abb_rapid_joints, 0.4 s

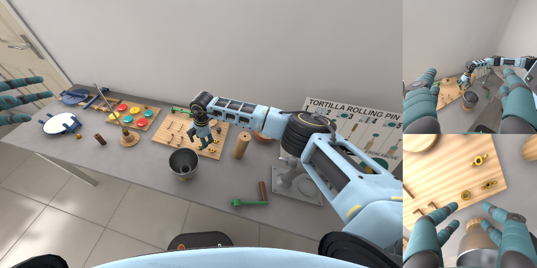R joints 71 13 -88 70 -105 80 16, 514 -21 878, 0 5 -100, -75 -66 -3, 39, tips 19 -28 131, 19 28 131, -19 28 131, -19 -28 131. L joints 3 50 37 101 -47 91 -127, 412 349 1231, 34 -94 -7, -90 -35 26, 112, tips 19 66 131, 19 -66 131, -19 -66 131, -19 66 131. Torso joints 748. Base. Camera 128 -2 1441, 61 -4 -79, -7 -100 0
T_ROB_R: MoveAbsJ [71.2,13.4,-87.6,70.3,-105.2,79.6,16.3], vmax, fine, tool0;
T_ROB_R: g_MoveTo 39.3;
T_ROB_R: Set_thumb [18.8,-27.7,131.0];
T_ROB_R: Set_index [18.6,27.8,131.0];
T_ROB_R: Set_middle [-18.6,28.0,131.1];
T_ROB_R: Set_ring [-18.6,-27.8,131.0];
T_ROB_L: MoveAbsJ [2.8,50.4,37.3,100.7,-47.1,90.6,-127.2], vmax, fine, tool0;
T_ROB_L: g_MoveTo 111.7;
T_ROB_L: Set_thumb [18.5,66.1,131.0];
T_ROB_L: Set_index [18.6,-66.1,131.0];
T_ROB_L: Set_middle [-18.6,-66.1,131.0];
T_ROB_L: Set_ring [-18.6,66.1,131.0];
Set_torso [748.4];
Set_base [0.0,0.0,0.0];

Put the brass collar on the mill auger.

T_ROB_R: MoveAbsJ [70.1,6.1,-89.4,60.2,-106.6,79.0,15.6], vmax, fine, tool0;
T_ROB_R: g_MoveTo 39.4;
T_ROB_R: Set_thumb [18.8,-27.8,131.0];
T_ROB_R: Set_index [18.6,28.0,130.9];
T_ROB_R: Set_middle [-18.6,28.1,131.1];
T_ROB_R: Set_ring [-18.6,-28.4,131.0];
T_ROB_L: MoveAbsJ [2.8,50.3,37.2,100.8,-47.1,90.5,-127.2], vmax, fine, tool0;
Set_base [0.0,-0.2,0.0];
